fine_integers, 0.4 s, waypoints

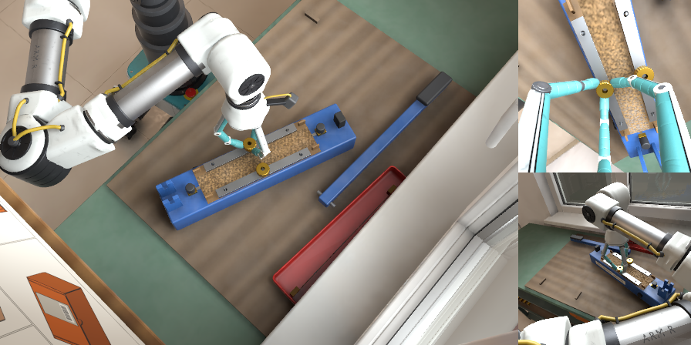R 497 -251 94, 0 0 -100, 16 -99 0, 20, tips 0 -16 198, 14 8 199, -16 9 199. Base. Camera 818 -594 1136, -24 27 -93, 82 57 -5
49714,-25080,9394,-31300,-2564,74,2046,0,-1575,19830,1367,847,19886,-1589,858,19868,0,0,0

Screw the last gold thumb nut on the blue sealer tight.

49664,-25143,9546,-31359,2358,11,2398,0,-1822,19844,1504,901,19895,-1791,975,19886,12,62,-1
